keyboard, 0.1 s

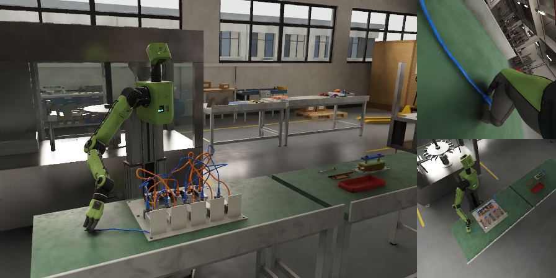R -525 779 1371, -35 93 -7, 12 -3 -99, 9, tips 17 30 107, 18 64 108, 6 44 74, -10 40 66. Base. Camera 1629, 0 24 97, 100 -1 0

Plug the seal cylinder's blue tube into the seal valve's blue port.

> x5 thumb 0 4 1 index 0 -4 1
